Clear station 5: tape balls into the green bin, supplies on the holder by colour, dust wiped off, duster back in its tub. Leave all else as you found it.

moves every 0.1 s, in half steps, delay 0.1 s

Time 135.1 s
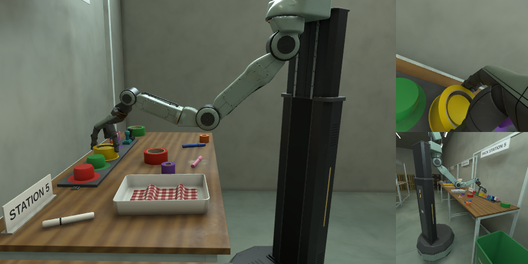C512 R395585553499600498407500536100t520500650i530620651m508617651r486552567e509548541

hold
hold
Rt501523501i499488502m500491500
Rt500510501i499494501m500496500
Rt500499500i500501500m500500501
Rm500501500
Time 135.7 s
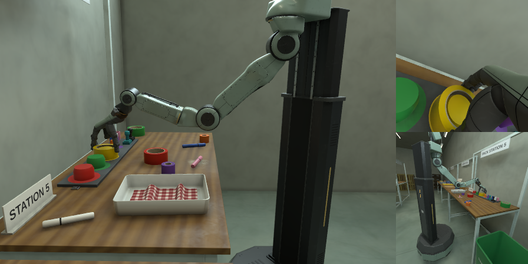C512 R395585553499600498407500536100t520499650i530619651m508617650r486552567e509548541

Rt500499500
Ri500501500m500501500
Rt500499501m500502500
Rt500495500m500506500r500499502
Rt500491498i500502499r500498506
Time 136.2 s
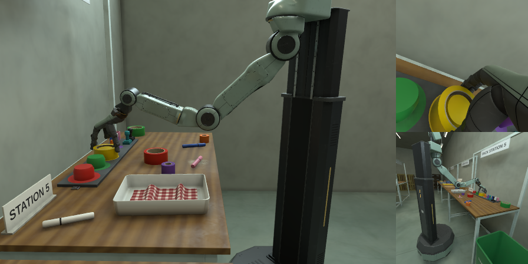C512 R395585553499600498407500536105t519496650i531622650m508620651r486552567e509548541

Ri500503499m500504499r500497508
R502494498i500504498r500498508
R506468499i500505498r500499506
R514442498i500504499m500501500r500500504
R541442498i500504499
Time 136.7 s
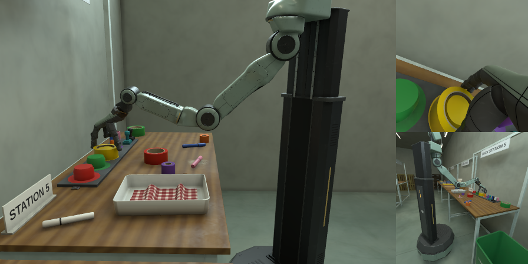C512 R396582553499600498407500536115t519488648i530622650m508625650r487548577e509548541

R571458497500500498500
R590472493r500500501
R600480493
R608488492
R614492493503500496500
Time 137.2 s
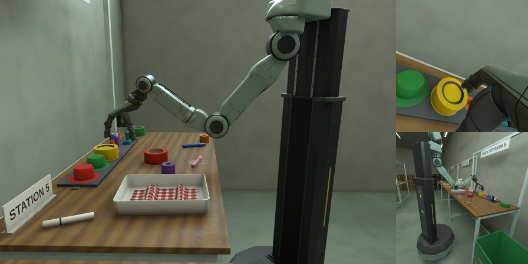C512 R415571551499600498407499536115t519487648i530625649m508626650r486548580e520558540

R618496494
R619502492
R602514493
R569530496
R537534497
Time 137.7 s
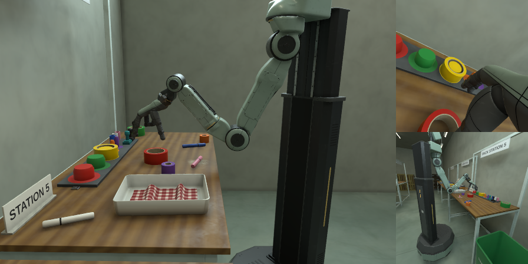C512 R446570549499600500407499536115t519487648i530625649m508626650r486548580e542570539

R514522498
hold
hold
hold
R500530500
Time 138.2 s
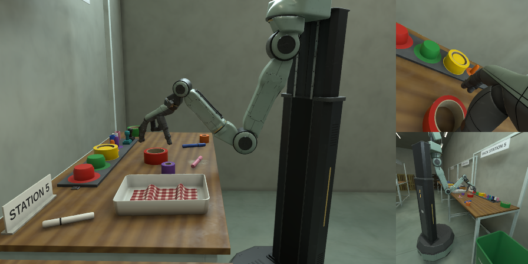C512 R451575549500600500407500536115t519487648i530625649m508626650r486548580e547573538

R500560500t500506501i500499500m500498500
R502564500t500509501i500495501m500495500
R502550500502498500500i500493500m500491500
R502528500t500505500i501494499m500490500
R500510500t500505501i500502499m500499500
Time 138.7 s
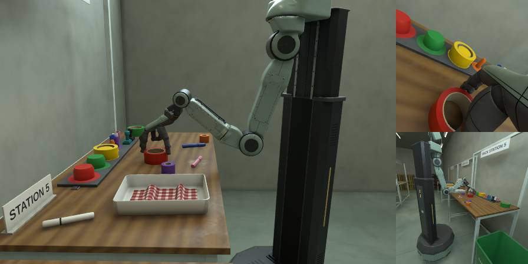C512 R452587549501600500406500535106t519495649i530618651m508621650r486548580e554575538

Rt500516503i500499502m500497501r500500497
R500500500t501527503i499493503m500493501r500500496
Rt501526501i499488503m500489500
Rt501525500i499484503m500486500r500500496
hold
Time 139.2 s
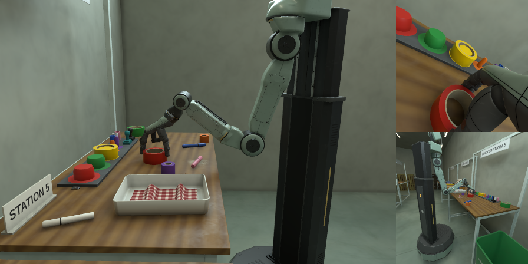C512 R452588549500600500406500535100t519501650i531621651m508618650r486548576e555575538

Rr500500497
Rt502526501m500488500r500501497
hold
R498496498i499487502r500501497
R489468490
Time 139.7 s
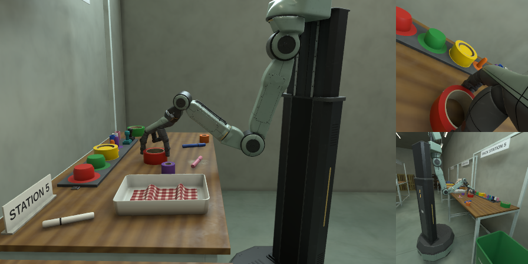C512 R452588549500600500406500535099t519500649i531618651m508617651r486549571e555575538

R475438476500498500500i499488502r500501497
R447438448500496500500
R423452422500494500500
R410464410500492500500r500501499
R409468409500490500500
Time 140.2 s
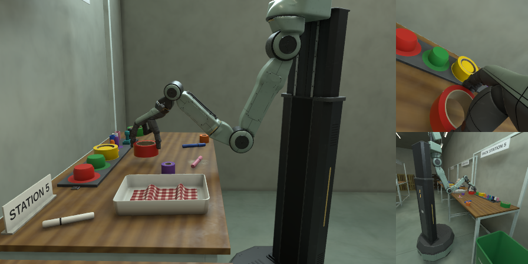C512 R441577538500600500405500532098t519500650i531618651m508617651r486550568e540570535

R410470410500492502500
R410472410500492502500
R409478407498492502500
R409482407498492502500
R412486412499492504500
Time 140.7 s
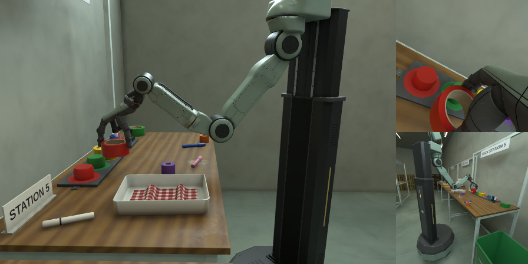C512 R415569513501600501403501524098t520500650i531618651m508617651r486551567e517555524

R419488419499492504500
R437506436499494504500
R456530457499496504500
R477534478
R491514493498498502500
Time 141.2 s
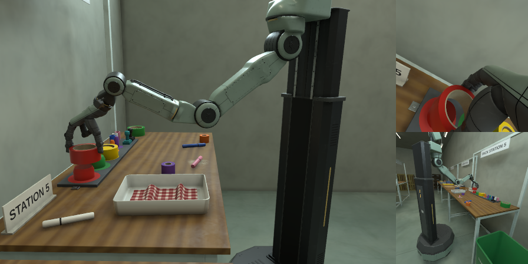C512 R395570493501600501402501518098t520500650i531618651m508617651r486551567e504540514

hold
hold
hold
hold
R500522502500502502500
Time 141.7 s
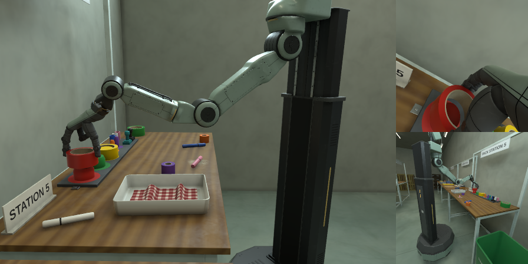C512 R394572492501600500402501518098t520500650i531618651m508617651r486551567e504539514

R500544502
R502558500
R500556500
R500536500
hold
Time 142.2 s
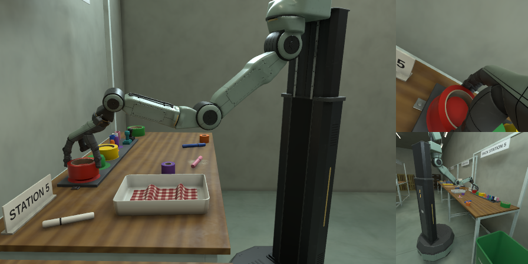C512 R394584492500600500402500518098t520500650i531618651m508617651r486551567e506542514

R502498500
hold
Rt500520501i499491502m500491500
Rt500507501i500497501m500497500
R500496500t500499500i500500501m500501500
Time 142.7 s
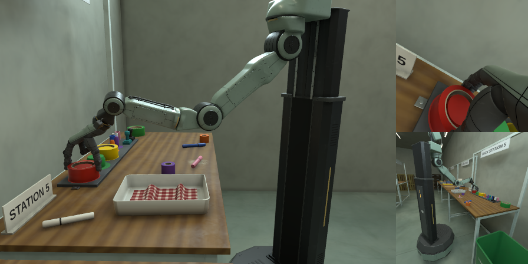C512 R394585492500600500402500518099t519500650i530619651m508617651r486551567e507543514

Ri500499500
Ri500499500m500501500
Rt500501500i499500500m500501500
Rt500500501i500502499m500503500
Rt500495500i500504499m500506500r500499503
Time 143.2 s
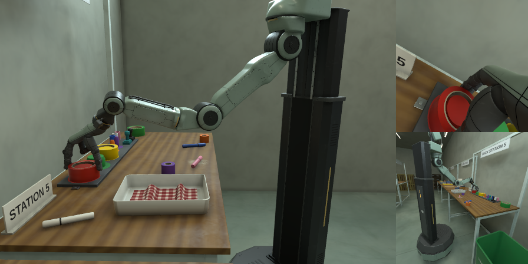C512 R394585492500600500402499518104t519495649i530619651m508618651r486551567e506543514

Rt501492498i500506498m500506499r500497507
Rt501492498i500507498r500498509
Rt500496499i500504499m500502500r500498508
R500496500m500501500r500500505
R504468501m500501500r500500503
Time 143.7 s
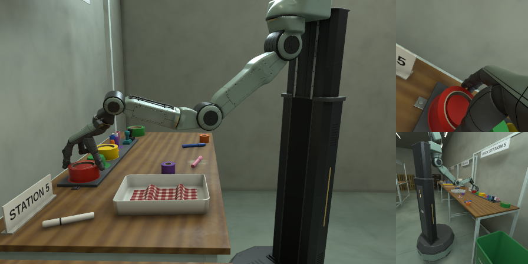C512 R394585492500600500402500518115t520487647i530625649m508625650r487548577e507543514

R510440503t500503501i500499500m500499500r500500502
R531436509500498500500t500507502i500496501m500495500
R556448515500496498500t500510501i500494500m500492500
R574464519500494498500t500511501i501494499m500490500
R586482523500494498500t500510500i501494499m500489500
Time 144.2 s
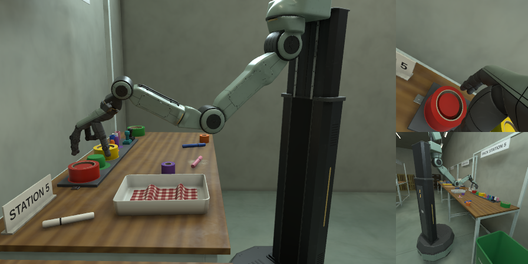C512 R403571495499600500401499516104t520495649i530617651m508619650r487548580e509546515

R595494525500494498500t500509499i500493499m500489500
R603498526500492498500t500509500i500491500m500489500
R607498528500492498500t500503500i500490500m500495500
R613496529500494498500t500504500i500496500m500495500
R615496529501494496500i500496500
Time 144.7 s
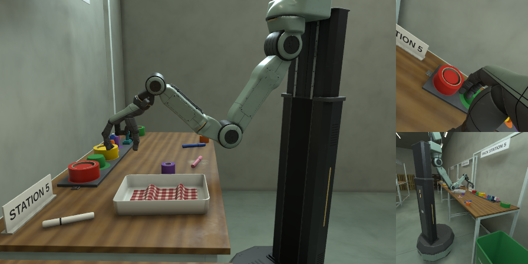C512 R431568501498600500401498510078t520507649i531604650m508605650r487548580e527562521

R615496529501492496500i500498500
R613498529501492496500m500498500
R611506529501492496500t500506500i500496500m500496500r500500498
R601518527501494496500t500501500i500499500m500499500r500501500
R568536518501496496500i500501500m500501500r500500501
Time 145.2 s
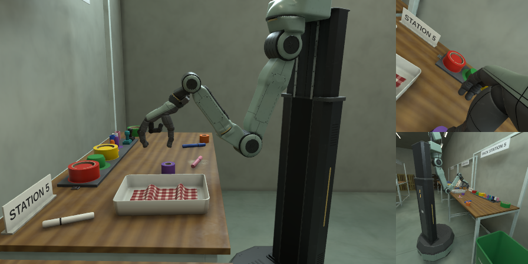C512 R462568509498600500400498503069t520512649i531600650m508600650r487548579e549573527

R533548509r500500501
R510534503
R502512500
hold
hold
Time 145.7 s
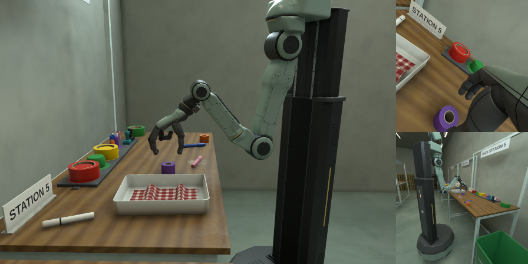C512 R469576511500600500400500502072t520511649i531602650m508602650r487548580e561576531

R500522500
R500546500500498500500
R500556500
R500556500t500502500i500499500m500498500
R502548500t500505500i500495500m500495500
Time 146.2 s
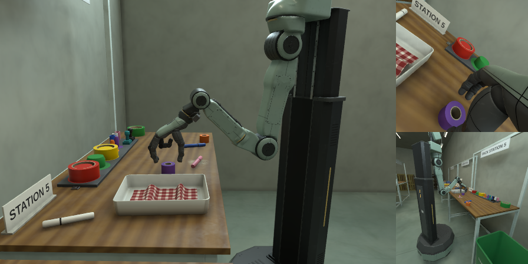C512 R469585511500600500400500501072t520511649i531602650m508602650r487548580e566577532

R500536500t500509500i500492500m500491500
R500520500t499511500i500490500m500490500
Rt499511500i500489500m500489500
Rt500508500i500495500m500495500
Rt500497500i500495500m500499500
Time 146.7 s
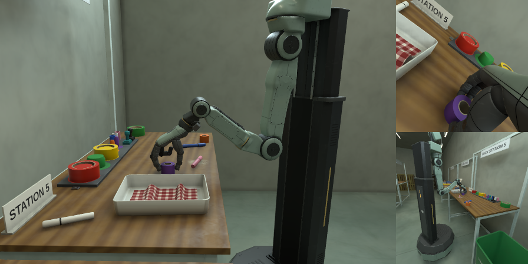C512 R469592511500600500400500501048t519522649i531590650m508590650r487548580e571578533

Rt501508498i499495499m500495498r500500499
Rt502519496i499490498m500490497r500500496
Rt503529493i499488497m500487496
Ri499487497r500500496
Rt502528493i499485497m500486496r500500497
Rr500500497
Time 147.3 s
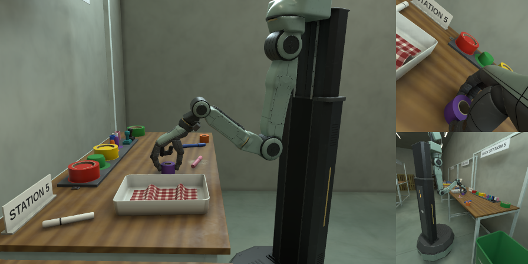C512 R469592511500600500400500501045t520524648i531588650m508588649r487548576e572578533

Rr500501497
Rr500501497
R500494502
R493468507r500501497
R483444520
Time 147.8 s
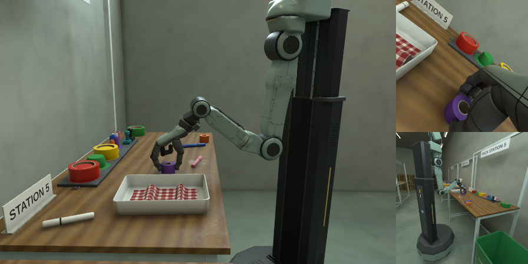C512 R469591511500600500400500501045t520524648i531588650m508588649r487549571e571578533

R456444548500504500500
R434458573500506500500t502527494i498486497r500501498
R425468584500504500500
R422470587500504500500
R422472587500506500500
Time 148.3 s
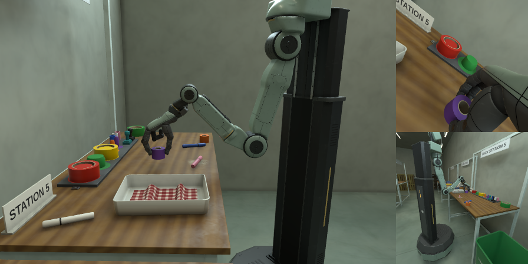C512 R456579526500600500400500504045t520523648i531588650m508588649r486551568e554575534

R424474588502506500500
R424476588502506502500
R422478587502506502500
R420482587502506502500
R422482587500506502500
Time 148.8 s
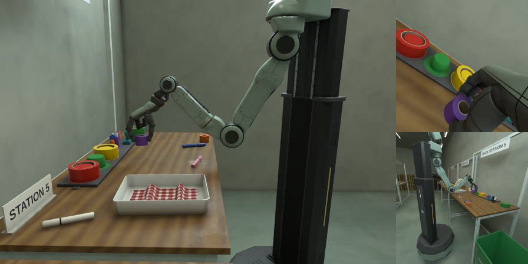C512 R434572551501600500400501509045t520523648i531588650m508588649r486551567e533566543

R422484587502506502500
R420486587502506502500
R420488587502506502500
R422490587502506502500
R425492582502506502500
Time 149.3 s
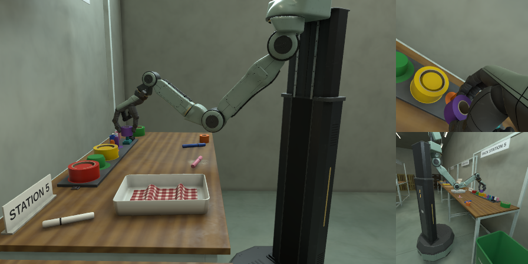C512 R412568576501600499401501514045t520523648i531588650m508588649r486551567e515551555

R430496576
R447512559501504504500
R466534537
R481534515
R494516501
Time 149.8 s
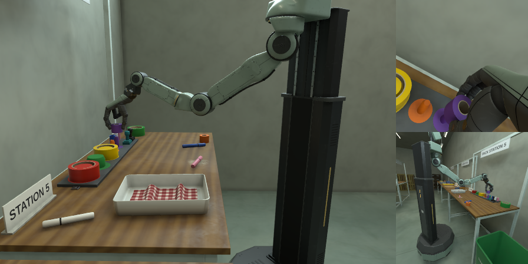C512 R396570595501600499402501518045t520523648i531588650m508588649r486551567e504536565

hold
hold
hold
hold
R500516500
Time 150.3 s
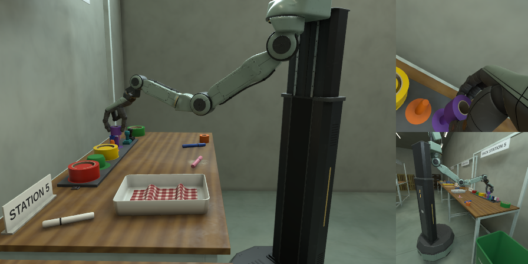C512 R395572595500600500402500518045t520523648i531588650m508588649r486551567e504537565

R498534500500500498500
R500548500
R500552500
R500554500
R500546500
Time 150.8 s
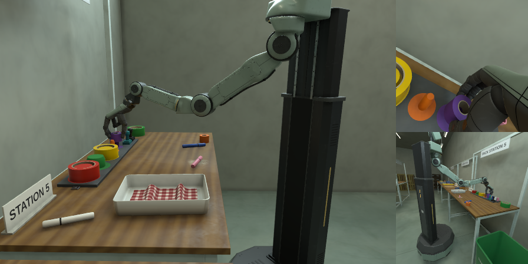C512 R395582595501600500402501518045t520523648i531588650m508588649r486551567e505538565

R502528498t502526494m499487497r500501500
hold
R500500500
hold
R500500500498500500500t501520496i499490498m500491497
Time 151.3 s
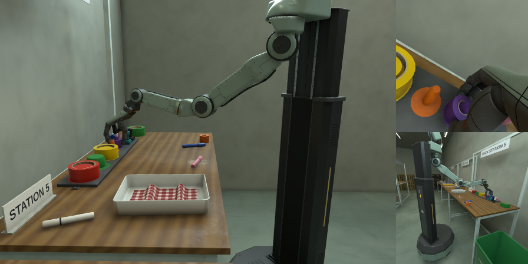C512 R395589595500600500402500518045t520523648i531588650m508587650r486552567e506539564

R500498500t500507499i500497499m500497499
Rt500499500i500501500m500501500
hold
Ri500501500m500501500
Rt500499500i500501500
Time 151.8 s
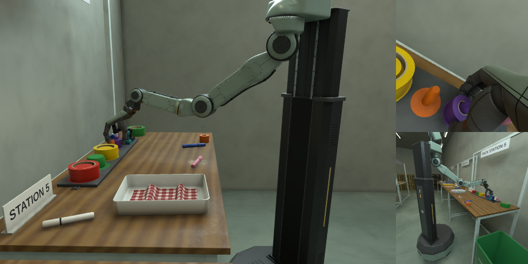C512 R395589595501600499402501518049t520521649i531589650m508589650r486552567e506539565

Rt500498500i500503500m500503500
Rt500494500i500506500m500507500r500498503
Rt500492500i500508500m500509500r500497507
Rt500494500r500497508
Rr500498508
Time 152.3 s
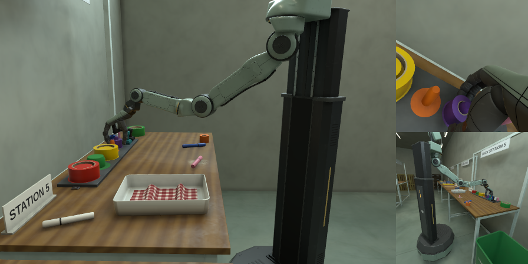C512 R395589595501600499402501518061t519516649i531595650m508596650r487550570e506539565

R500494500
R502466500r500500503
R508438501i499501500m500501500r500500502
R529428510500502500500t500498500i499503500m500503500
R556434521500506500500r500500501
